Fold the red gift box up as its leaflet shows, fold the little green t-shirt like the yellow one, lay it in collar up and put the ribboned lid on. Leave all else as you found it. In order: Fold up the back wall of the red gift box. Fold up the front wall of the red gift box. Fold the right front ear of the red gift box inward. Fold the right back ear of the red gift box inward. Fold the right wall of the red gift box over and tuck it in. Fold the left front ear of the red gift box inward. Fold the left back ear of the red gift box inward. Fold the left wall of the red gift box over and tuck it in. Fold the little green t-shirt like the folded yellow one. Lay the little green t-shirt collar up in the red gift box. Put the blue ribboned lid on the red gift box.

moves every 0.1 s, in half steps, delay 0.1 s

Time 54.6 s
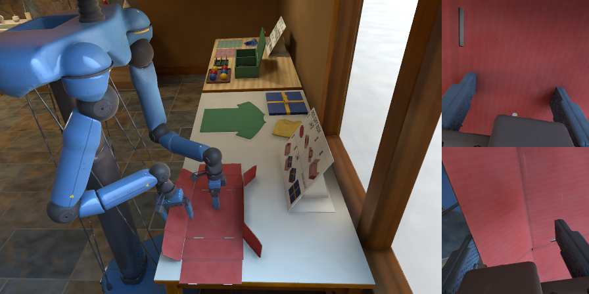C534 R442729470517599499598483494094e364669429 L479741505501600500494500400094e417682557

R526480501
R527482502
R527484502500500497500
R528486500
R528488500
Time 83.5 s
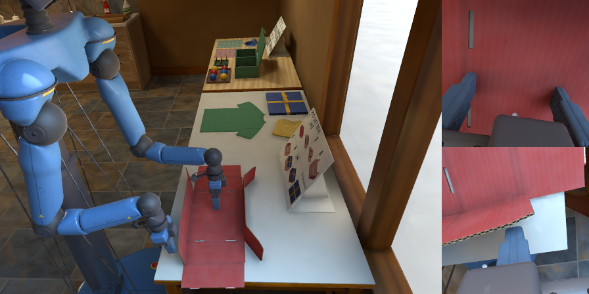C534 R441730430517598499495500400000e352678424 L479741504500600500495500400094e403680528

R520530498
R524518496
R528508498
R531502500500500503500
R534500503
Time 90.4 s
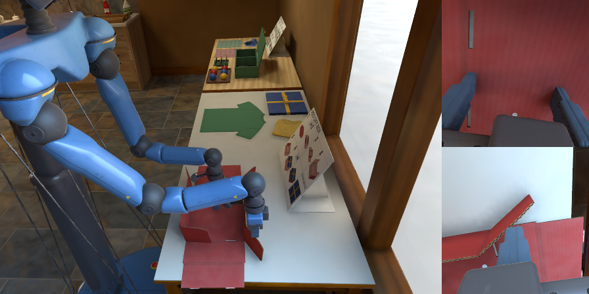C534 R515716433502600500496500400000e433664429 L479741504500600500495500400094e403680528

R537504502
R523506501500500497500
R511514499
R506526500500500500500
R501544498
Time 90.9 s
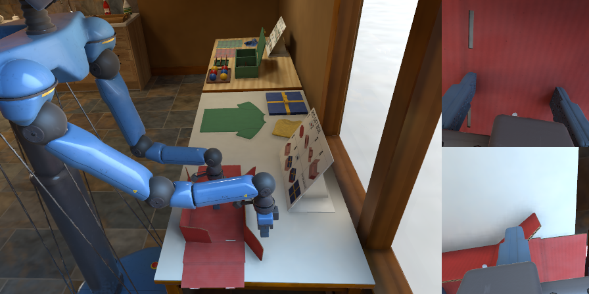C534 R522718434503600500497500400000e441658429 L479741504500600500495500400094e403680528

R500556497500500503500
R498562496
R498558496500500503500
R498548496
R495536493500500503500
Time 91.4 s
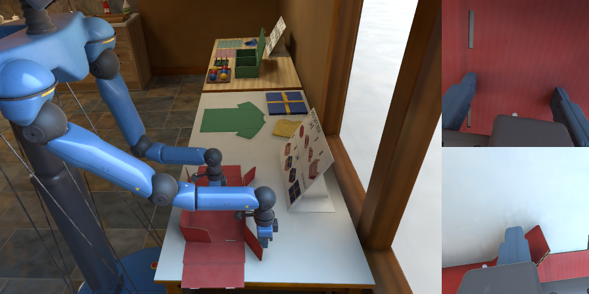C534 R521733433500600500497500400000e443655429 L479741504500600500495500400094e403680528

R486520488500500506500
R474510481501500508500
R463506479501500511500
R456504481501500514500
R455502486501500514500
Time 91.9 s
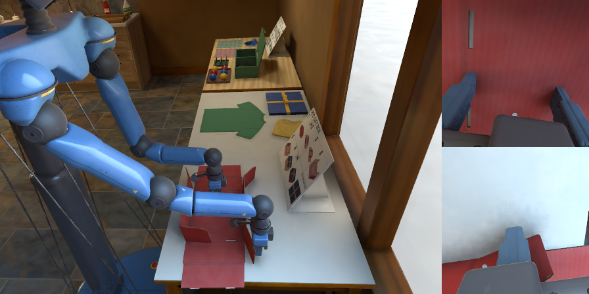C534 R514737429493600500497500400000e442656428 L479741504500600500495500400094e403680528

R460502492501500514500
R463502495500500513500
R463502498499500510500
R462502505500500503500
R461500512500500497500
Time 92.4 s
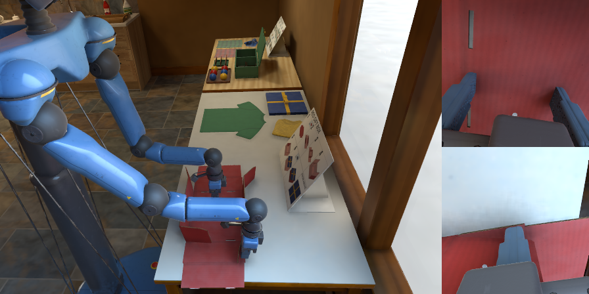C534 R502737427483599501497500400000e436662426 L479741504500600500495500400094e403680528

R460498516500500494500
R462496520499500492500
R465494526501500490500
R469494531501500490500
R473496535499500492500
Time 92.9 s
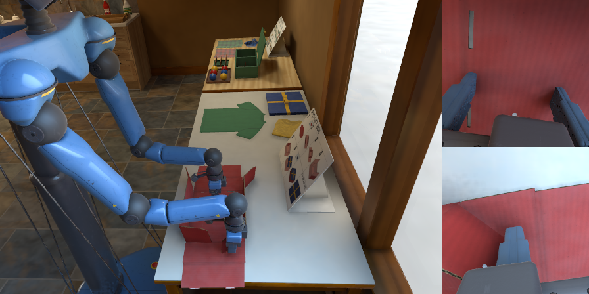C534 R492735433491600501497500400000e419673428 L479741504500600500495500400094e403680528

R478496539499500492500
R485498542501500493500
R491500545500500494500
R495498543501500496500
R499500541500500497500
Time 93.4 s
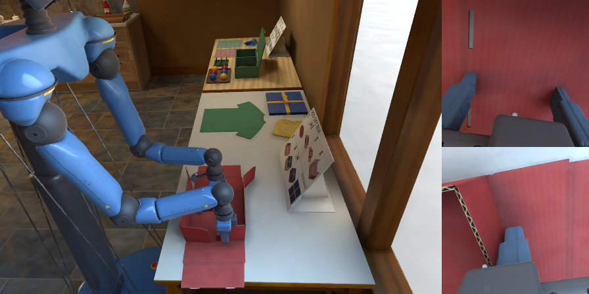C534 R486734445499600500497500400000e409677431 L479741504500600500495500400094e403680528

R503502539
R508500538
R511500533
R516502531
R518502531
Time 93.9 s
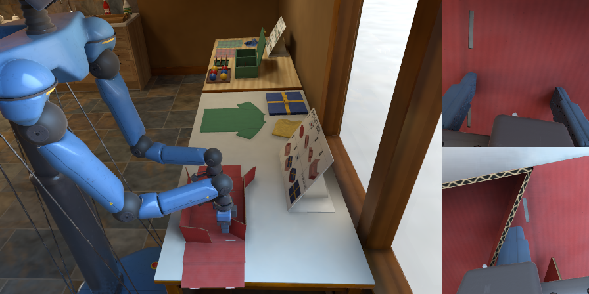C534 R488734455499600499497499400000e411676434 L479741504500600500495500400094e403680528

R520500530
R525500526
R525502523
R517500514
hold
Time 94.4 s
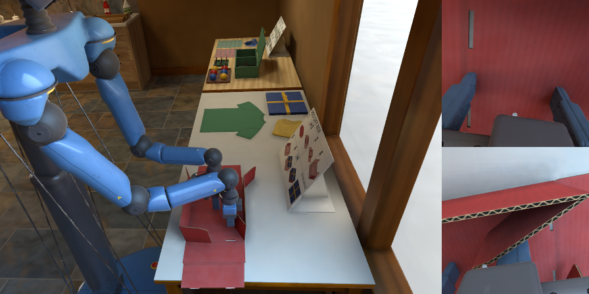C534 R493734462499600500497500400000e417673438 L479741504500600500495500400094e403680528

hold
hold
hold
R490502487
R479502475
R479500469
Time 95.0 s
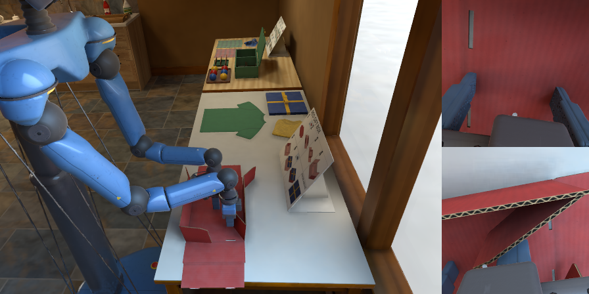C534 R491734461499600500497500400000e416673438 L479741504500600500495500400094e403680528

R483498467
R486498467
R490496465
R492494462
R497490461
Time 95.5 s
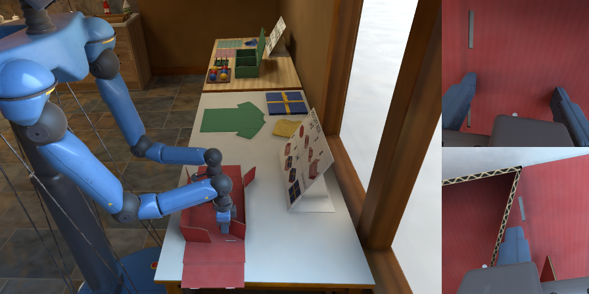C534 R487732452500600500497500400000e410676434 L479741504500600500495500400094e403680528

R503488459
R510484454
R514482449
R511480447500500500511
R498480446504500501500
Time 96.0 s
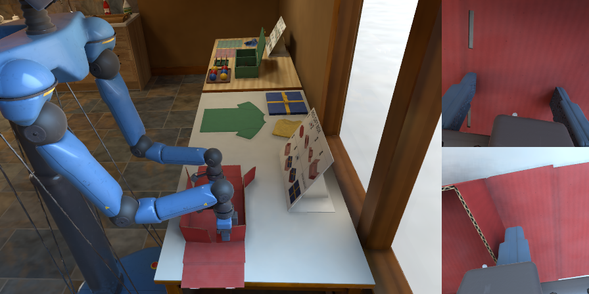C534 R488728439500600500497500400000e409677430 L479741504500600500495500400094e403680528

R484482445508500499530
R475486445510500501500
R473488451513500500528
R476496457511500499500
R481502461508500499517
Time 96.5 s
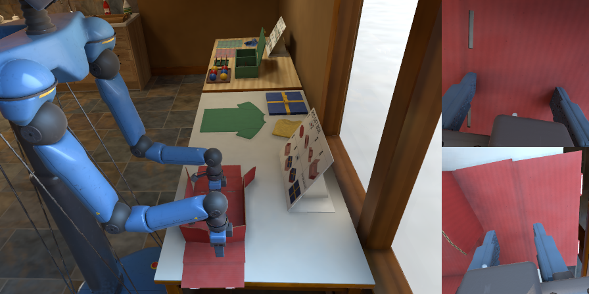C534 R482723425500600510497510401046e405678425 L479741504500600500495500400094e403680528

R484508463509500502500
R484510466509500502518
R486516470507500501500
R488520471507500501519
R489526475507500501500
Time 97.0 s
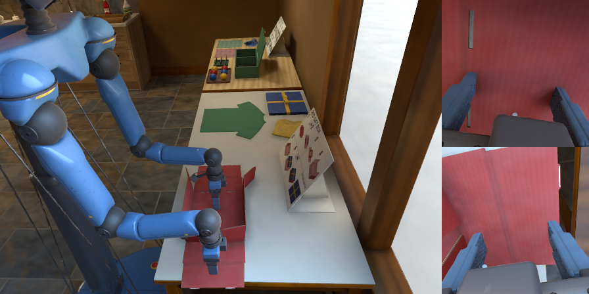C534 R477726416500598518497518402085e401680422 L479741504500600500495500400094e403680528

R493528481506500500500
R497518487
hold
hold
hold
hold
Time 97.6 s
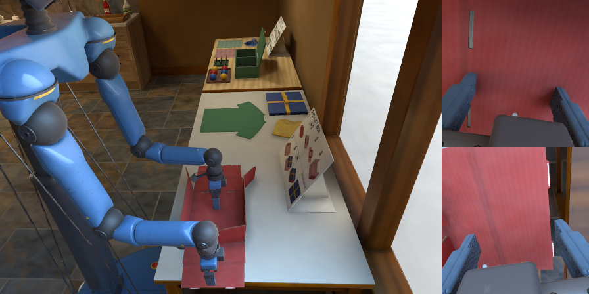C534 R476730412500598521497521402094e399680421 L479741504500600500495500400094e403680528

R503524500
R503546500500502500500
R502550501
R502542501
R502530501
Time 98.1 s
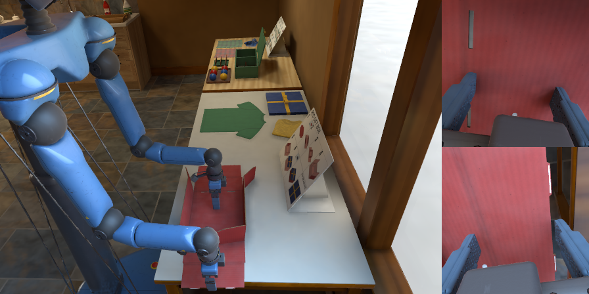C534 R476738412500598521496521402094e399680421 L479741504500600500495500400094e403680528

R503520503
R503510505
R502504507
R504502508
R504500508
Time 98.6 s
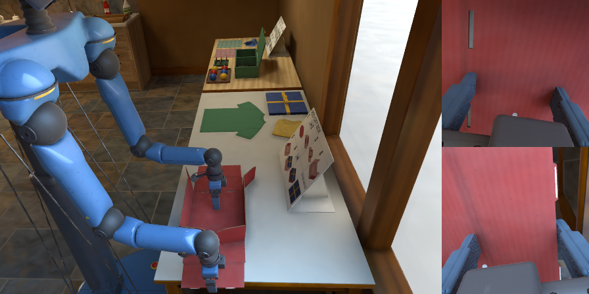C534 R476742414500598521496521402094e399680421 L479741504500600500495500400094e403680528

R504496508
R502490507
R502484507
R504480508503500500500
R502476510504500498500
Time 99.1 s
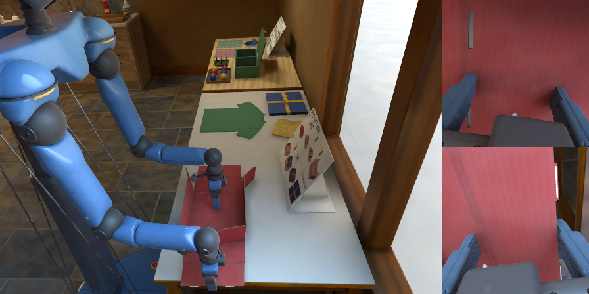C534 R476739414500598520496520402094e398680421 L479741504500600500495500400094e403680528

R503470513506500500500
R503466513507500501500
R503462515508498499500
R503458518508498499500
R503454521508500499500
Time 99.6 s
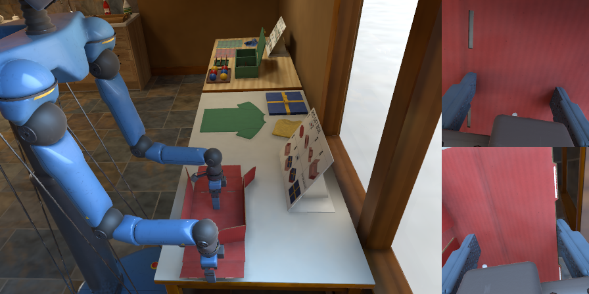C534 R476730416501597523496523403094e398680421 L479741504500600500495500400094e403680528

R505452525507500498500
R506452531507498495500
R506450536506498492500
R507448542506500492500
R508450546506500490500
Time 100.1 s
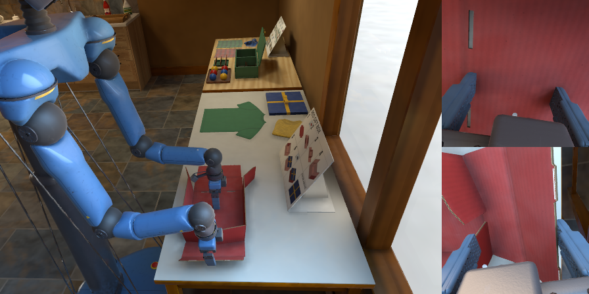C534 R476716423505596527497528404094e398680422 L479741504500600500495500400094e403680528

R507454550507498488500
R508456553506498490500
R508460556503498490500
R507468560504500493500
R507474563504500495500
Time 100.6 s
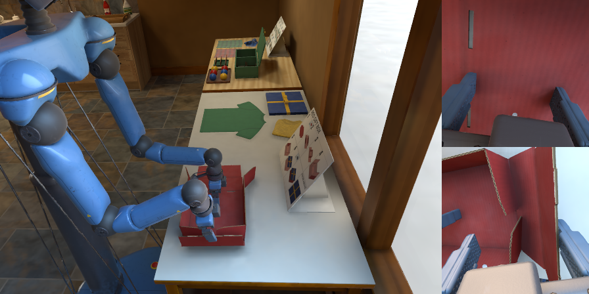C534 R478703437515594531501531405094e397681424 L479741504500600500495500400094e403680528

R508482562
R507488560
R505494559504498501500
R505498559
R505502556504500501500
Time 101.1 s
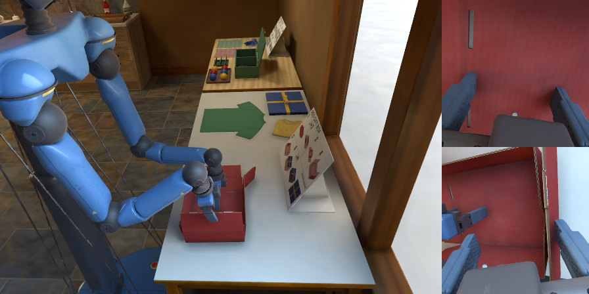C534 R479699454516593533502533406094e398680428 L479741504500600500495500400094e403680528

R505508554
R503514552504500501500
R504518548503500503500
R504512529
hold
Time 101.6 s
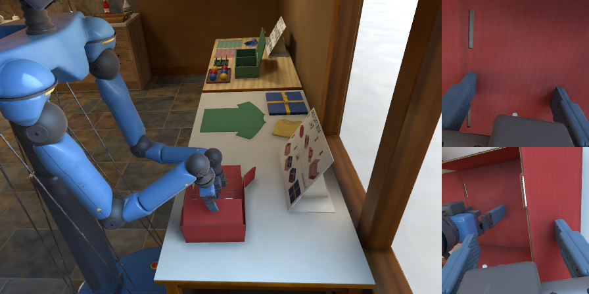C534 R479702468515593534501535406094e399680431 L479741504500600500495500400094e403680528

hold
hold
R502494478
R502488454501500498500
R502492442503500497500
R500496438
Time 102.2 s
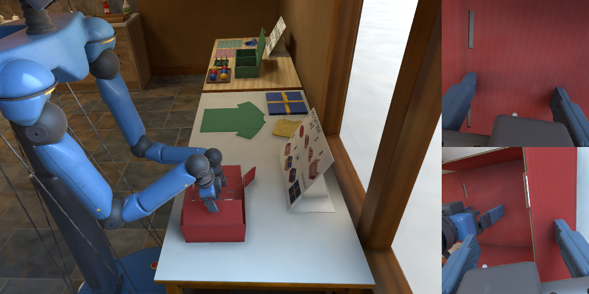C534 R479700464515593535501535406094e399680430 L479741504500600500495500400094e403680528

R500498438501500498500
R501502436503500497500
R500506435504498498500
R500510435504498498500
R500516435507500498500
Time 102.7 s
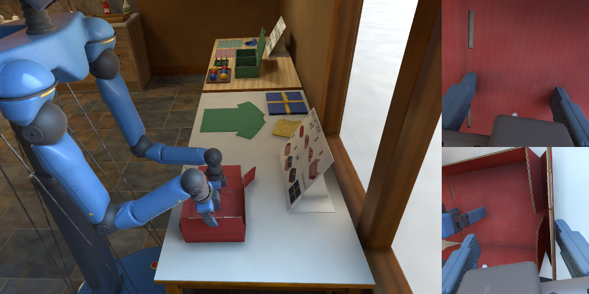C534 R478700447517591538503538407094e396681426 L479741504500600500495500400094e403680528

R500522438508500499500
R500524438510498501500
R500522438512498502500
R500516435513498500500
R500512432511498499500
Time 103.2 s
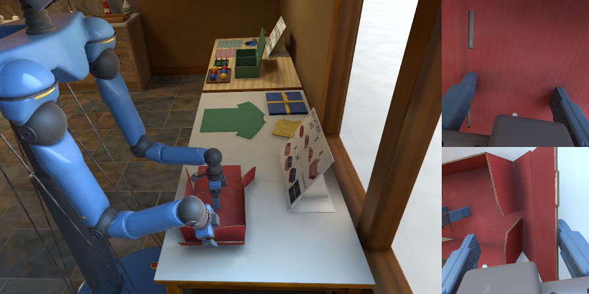C534 R478705429517587546504546411094e395681422 L479741504500600500495500400094e403680528

R498508431511498499500
R498506431513498500500
R500508435510498501500
R501510443508498499500
R499516452507498504500
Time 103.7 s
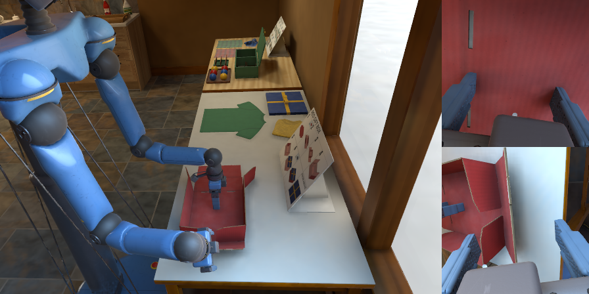C534 R477707411517581557507556418094e399679415 L479741504500600500495500400094e403680528

R499522457506498505500
R500532466504500508500
R499536473504500511500
R500524484501500508500
hold
